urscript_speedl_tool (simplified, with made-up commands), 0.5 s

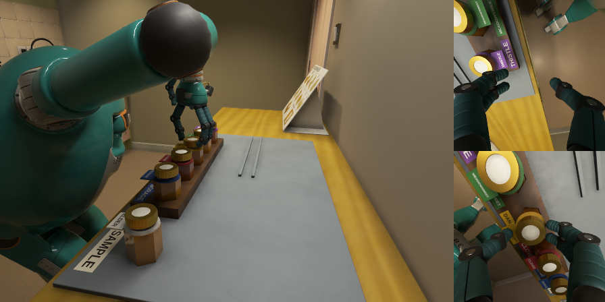R -88 227 685, 0 100 -1, 84 0 -54, 52, tips 0 -35 145, 12 34 147, -12 34 147. L -140 178 911, 0 100 1, -88 0 48, 65, tips 0 42 145, 12 -40 146, -12 -40 146. Base. Camera 330, 1 36 93, 100 -2 0

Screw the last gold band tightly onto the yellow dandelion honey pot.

right: speedl(in_tool([0.000, 0.000, 0.000, 0.00, 0.00, 0.00]), a=5)
right: rq_move(199)
right: set_thumb([0.000, 0.022, -0.003])
right: set_index([0.000, -0.021, -0.002])
right: set_middle([0.000, -0.020, -0.002])
left: speedl(in_tool([0.000, 0.000, 0.000, 0.00, 0.00, 0.00]), a=5)
left: rq_move(123)
left: set_thumb([0.000, 0.000, 0.000])
left: set_index([0.000, 0.000, 0.000])
left: set_middle([0.000, 0.000, 0.000])
set_base([0.000, 0.000, 0.000])
